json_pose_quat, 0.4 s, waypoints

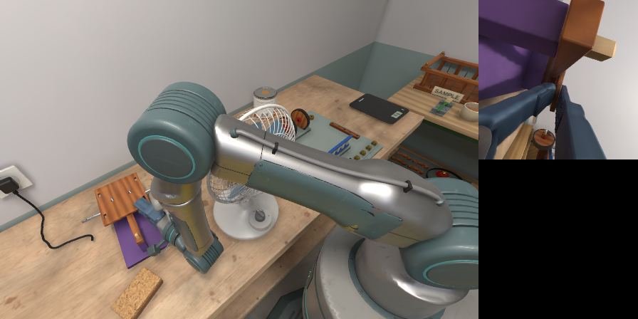R 634 226 90, 100 9 1, -1 0 100, 7. Base. Camera 135 322 658, 49 -52 -70, -75 -66 -4
{"arm": {"position": [0.634, 0.226, 0.090], "rotation": [0.479, 0.475, 0.521, 0.523], "gripper": 0.007}, "base": [0.000, 0.000, 0.000]}

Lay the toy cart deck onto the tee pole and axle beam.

{"arm": {"position": [0.634, 0.226, 0.089], "gripper": 0.031}}
